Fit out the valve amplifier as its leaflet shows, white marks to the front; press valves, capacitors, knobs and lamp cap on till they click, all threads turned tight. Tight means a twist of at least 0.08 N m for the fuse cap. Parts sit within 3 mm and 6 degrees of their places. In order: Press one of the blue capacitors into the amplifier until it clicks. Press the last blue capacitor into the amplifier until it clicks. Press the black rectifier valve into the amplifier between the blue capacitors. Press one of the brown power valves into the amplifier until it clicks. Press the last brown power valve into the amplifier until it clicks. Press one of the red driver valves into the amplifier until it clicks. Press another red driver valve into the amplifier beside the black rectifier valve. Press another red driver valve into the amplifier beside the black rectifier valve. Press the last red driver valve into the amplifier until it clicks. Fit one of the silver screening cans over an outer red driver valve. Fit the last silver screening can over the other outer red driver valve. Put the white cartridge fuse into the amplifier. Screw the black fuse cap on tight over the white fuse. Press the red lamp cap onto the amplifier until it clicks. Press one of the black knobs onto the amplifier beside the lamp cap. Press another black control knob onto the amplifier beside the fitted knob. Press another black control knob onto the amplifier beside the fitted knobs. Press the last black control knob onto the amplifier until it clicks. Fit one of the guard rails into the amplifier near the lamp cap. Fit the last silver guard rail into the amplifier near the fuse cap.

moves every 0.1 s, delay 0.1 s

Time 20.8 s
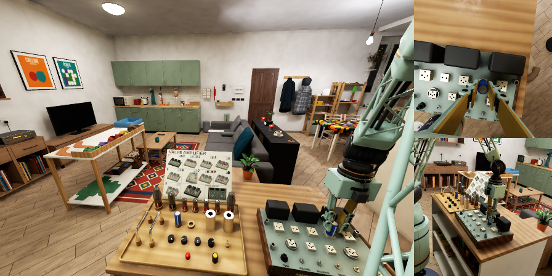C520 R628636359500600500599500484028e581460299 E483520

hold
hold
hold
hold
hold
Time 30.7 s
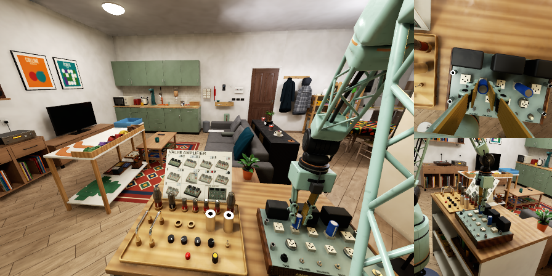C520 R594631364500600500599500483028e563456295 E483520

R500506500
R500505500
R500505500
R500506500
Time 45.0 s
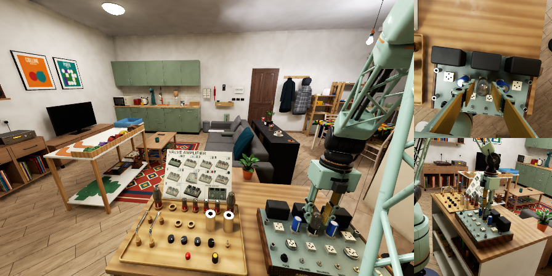C520 R611627361500600500598500482051e569456292 E483520

R499470500
R494460502
R487457506
R473467514
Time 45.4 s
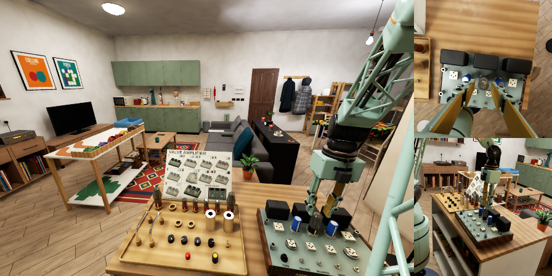C520 R609613362500600501598500482051e562452282 E483520

R460482520499502501512
R453498524499502501500
R451505523
R451510524500501502500
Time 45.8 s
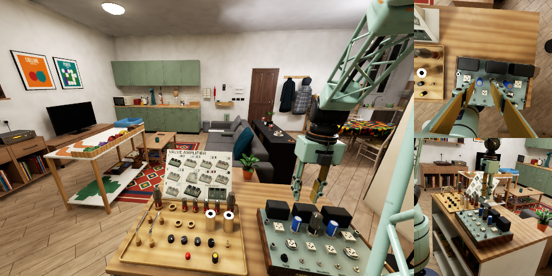C520 R596606369501600500598499480052e557452282 E483520

R450510524501502502500
R450510524501502503500
R450509523
R451509524501501503500
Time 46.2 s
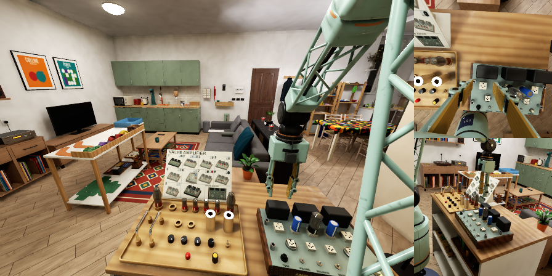C520 R575610379502600499598497478063e553453289 E483520

R451510524501502503500
R451510524
R451510524501501503500
R450509524502501503500
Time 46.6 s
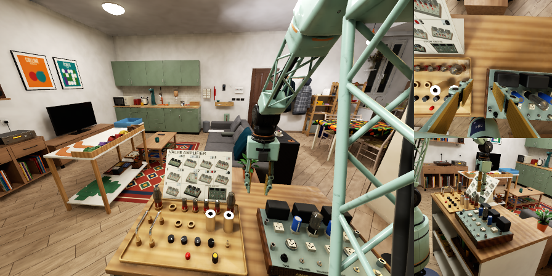C520 R552614391502600499597498476063e545456301 E483520

R452510522501502503500
R459509519
R468510515501501503500
R481510509
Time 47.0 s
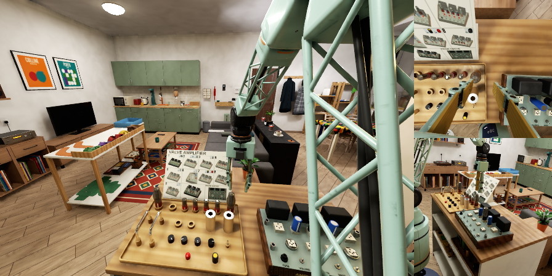C520 R534618400502600499596498474063e539459310 E483520

R493510503
R499507501
hold
hold
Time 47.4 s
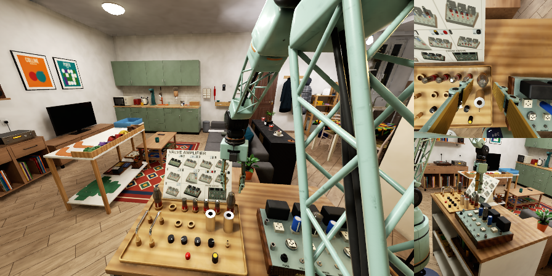C520 R531621402500600499596500473063e539460312 E483520

hold
R500504500
R500509500
R499517500
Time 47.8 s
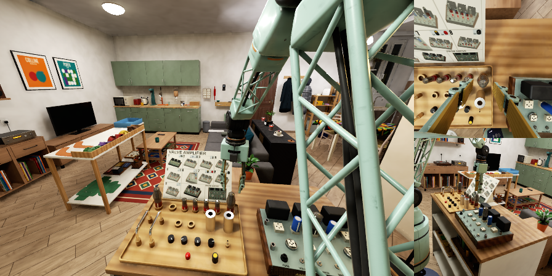C520 R531622402500600500596500473063e539461313 E483520

R499523500
R500528500
R500529500
R500527500
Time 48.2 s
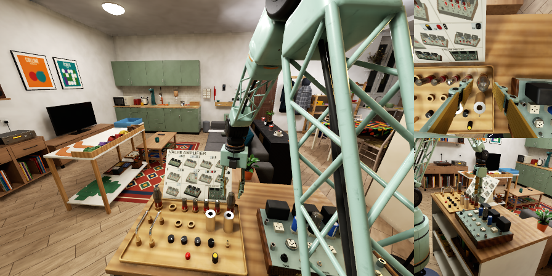C520 R530631401500600499596500473063e538463319 E483520

R500525500
R500519499
R500512500
hold
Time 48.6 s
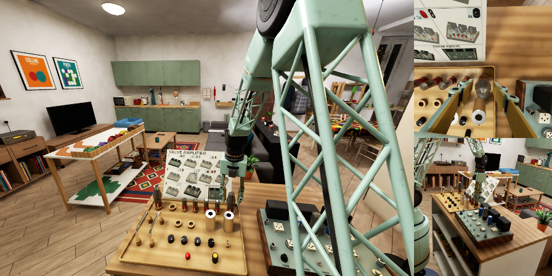C520 R530642401500600499596500473063e538467327 E483520

R500501500
hold
R500500500500500500460
R500500500500500500460
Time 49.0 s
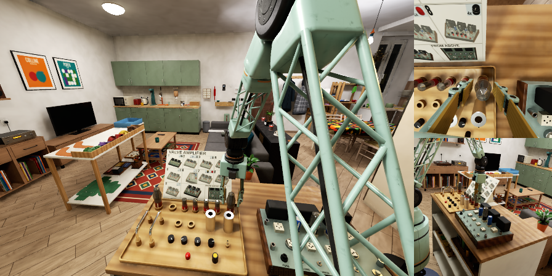C520 R530643402499600500596500473063e538467327 E483520

R500500500500500500460
R500500500500500500460
R500500500500500500490
R500500500500500500490
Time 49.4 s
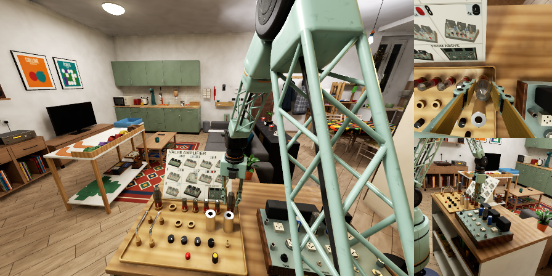C520 R530643402499600500596500473045e538467327 E483520

R500500500500500500490
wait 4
R500494500
R500487500
R500476499
R502466500
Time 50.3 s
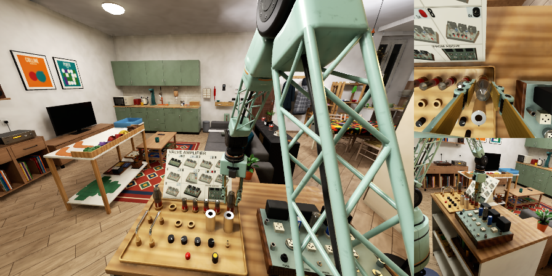C520 R530640402499600500596500473045e538466325 E483520

R508456499
R516451499
R529455498
R540462496499499499500
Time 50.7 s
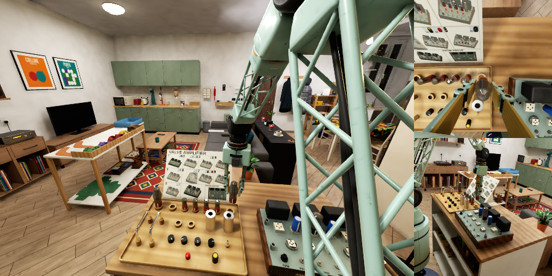C520 R535620401499600501596501474045e542459309 E483520

R549473495
R554482494499499499500
R557489493
R557491490499499498500
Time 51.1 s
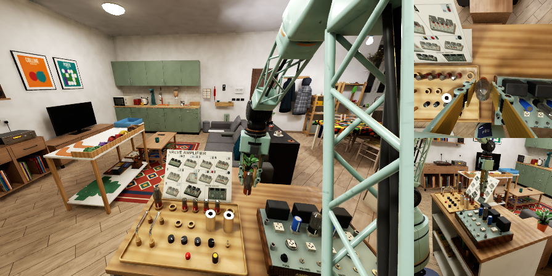C520 R556610398498600500597503475045e550456301 E483520

R557491489500499497500
R557491487
R556491484499499497500
R555491482499498497500
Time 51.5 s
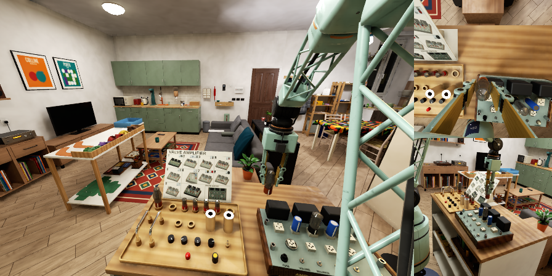C520 R576606394497600501597503477045e555456298 E483520

R554491481
R553491478499499497500
R552492476
R552492473499499498500
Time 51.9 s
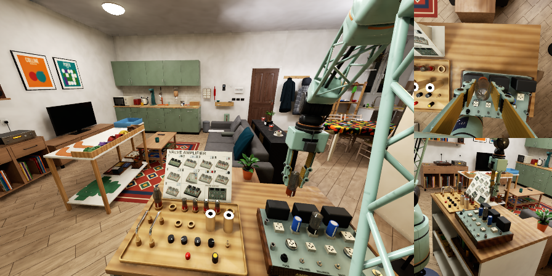C520 R602601384498600501598502479045e563454291 E483520

R551492471
R549492470498499498500
R548493468498499497500
R548496467498498497500
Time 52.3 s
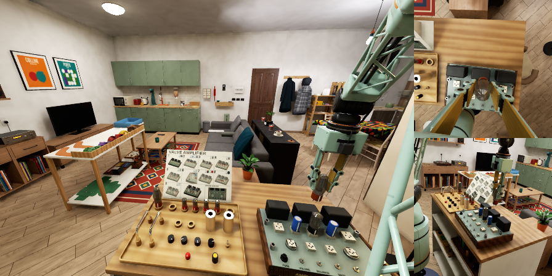C520 R622598372497600502598503481045e568454285 E483520

R546506467
R542520470498499498500
R532536477
R520546485
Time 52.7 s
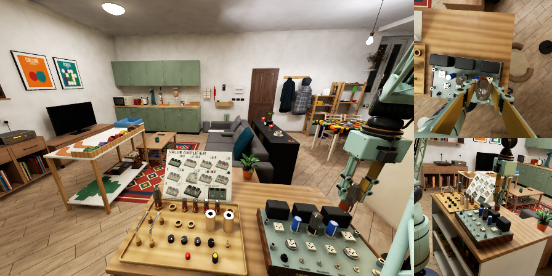C520 R641602359497600501599503483045e576455286 E483520

R510547493
R503540496
R500528499
R500517500
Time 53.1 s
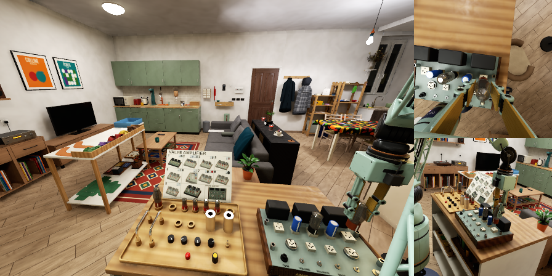C520 R644620356499600499599501483045e583459293 E483520

R500507500
hold
hold
R500500500
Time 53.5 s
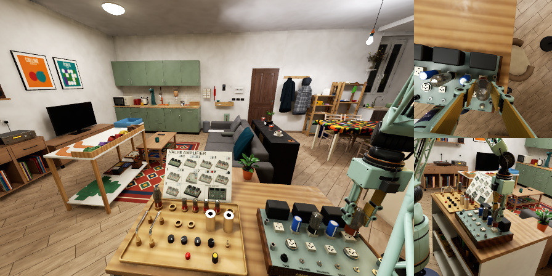C520 R644623356500600500599500483045e584459293 E483520

R500501500
R500503500500501500500
R500504500500503500500
R500505500
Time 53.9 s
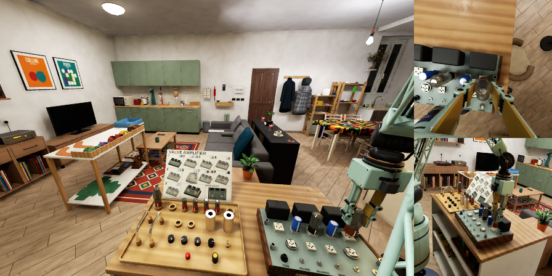C520 R644624356500600500598500482045e584459294 E483520

R500505500
R500505500
R501504500
R500504500500500499500
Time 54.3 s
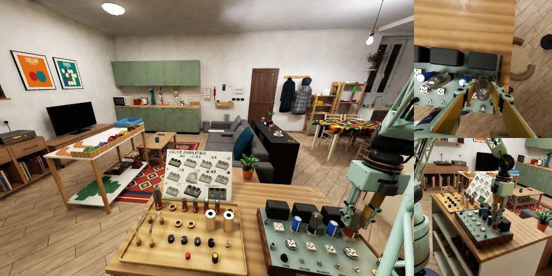C520 R644626356499600500598501481045e586460295 E483520

R500505500
R500506500
R501507500
R501507500
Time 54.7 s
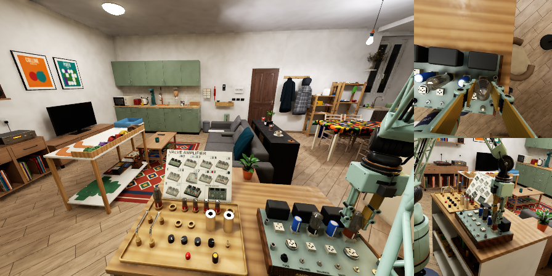C520 R644628356500600500598500481045e586460295 E483520

R500509500
R500510500
R500511500
R501508500
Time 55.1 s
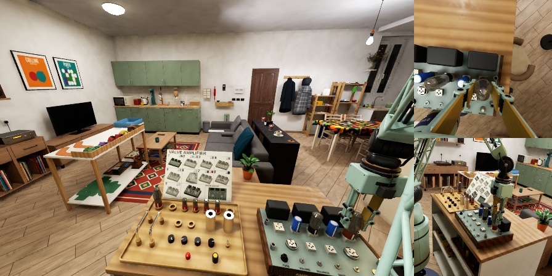C520 R644629356500600500598500481045e587461296 E483520

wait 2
R500505500
R500502500500500500516
R500501500
hold
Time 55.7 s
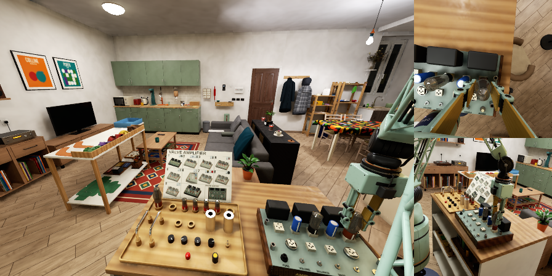C520 R644629356500600500598500481051e587461296 E483520

hold
hold
hold
R500495500
R500488500
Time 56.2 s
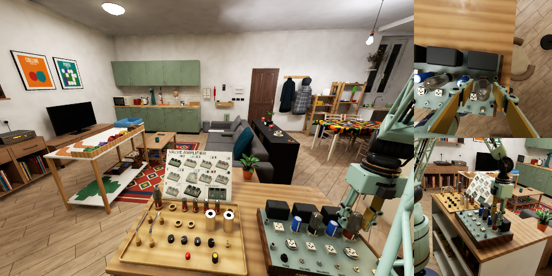C520 R644629356500600500598500481061e586460296 E483520

R500476500
R500465500
R500454500
R498448500
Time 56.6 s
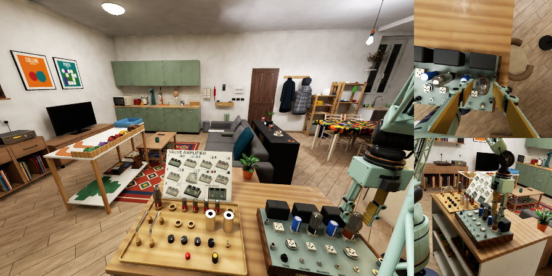C520 R644620356500600500598500481061e582458291 E483520

R491446503
R481449505
R466461509499499501500
R454476512499498501500
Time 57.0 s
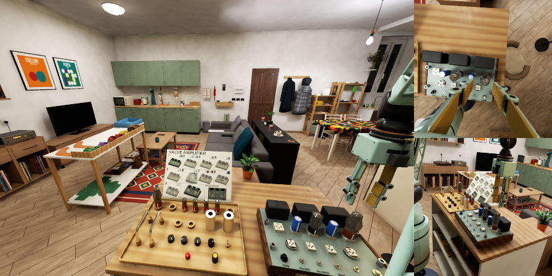C520 R639595357501600501598499481061e568453279 E483520

R447491514499497501500
R444501514500497501500
R444507515500497502500
R443509514500497503500
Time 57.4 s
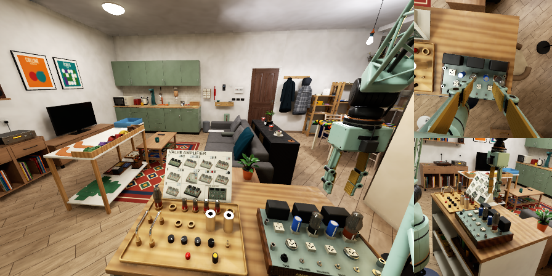C520 R620591362502600500599498484061e560451276 E483520

R444509515500497503503
R443508514501497503500
R443508515501497503500
R443508514
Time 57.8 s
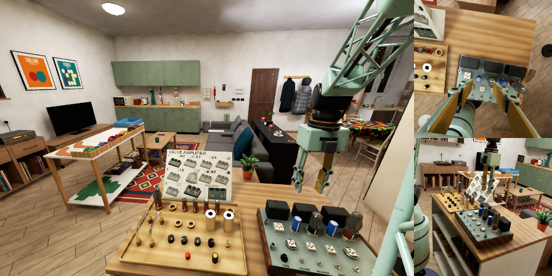C520 R596595369503600499599497488064e554451275 E483520

R443509514501497504500
R444509514501497504500
R444508514501497504500
R443508515
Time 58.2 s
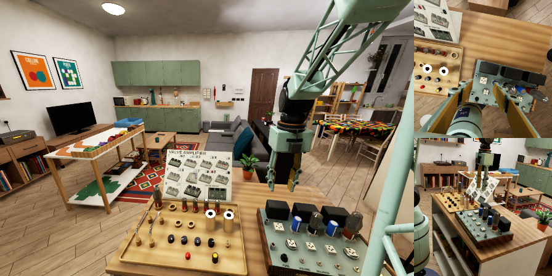C520 R569599376503600499600497492064e548451279 E483520

R443508514501497503500
R443509514501497503500
R443509514500497504500
R444509515500497504500
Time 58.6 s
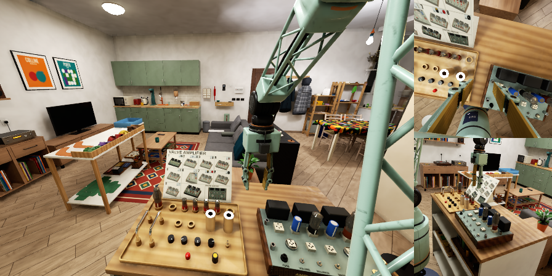C520 R549601381503600500600497495064e545452283 E483520

R444509515
R443509514501498503500
R443509514501497503500
R443509514501497504500
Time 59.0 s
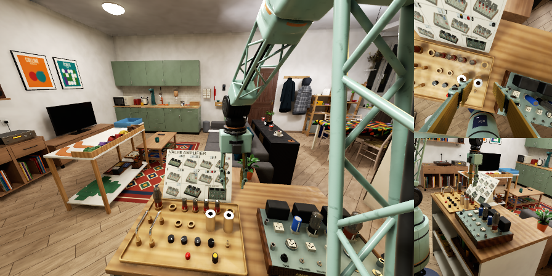C520 R525605387503600499600497498064e538454292 E483520

R443509515501497504500
R443508515500497503500
R443509514500497503500
R443509514
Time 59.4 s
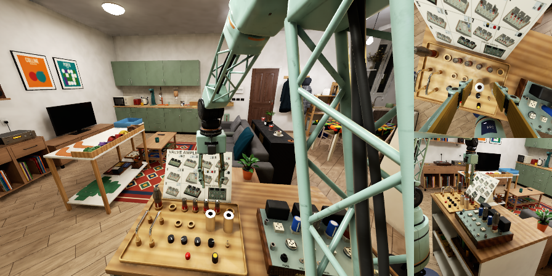C520 R498608395503600499600497503064e526458304 E483520

R443509514501498503500
R443509515501497503500
R443509514501497503500
R444509514500497503500
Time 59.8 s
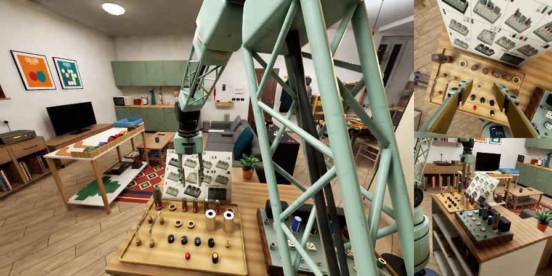C520 R478611400502600500600498506064e517462311 E483520

R443509515500497502500
R443510515501497502500
R443509514
R446509514501498503500
